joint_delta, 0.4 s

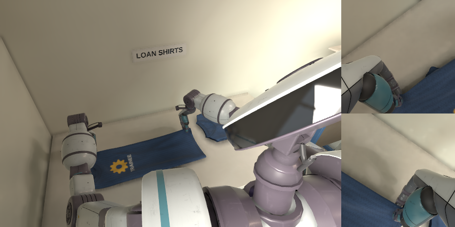R joints 78 13 -70 55 56 -73 28, 838 -8 55, -38 -8 -92, 90 19 -39, 0, tips 21 50 152, 26 69 154, 5 68 153. L joints 46 33 -1 69 29 -90 1, 721 552 53, -39 -8 -92, -90 -18 40, 0, tips 20 -53 151, 25 -71 154, 5 -67 153. Torso joints 537. Base. Camera -130 212 959, 78 -10 -62, -13 -99 -1

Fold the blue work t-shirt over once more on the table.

R503502502507484519507500t505533484i502477490m501490495 L504500504504498520499500t506469485i503524489m502509496 B500500500
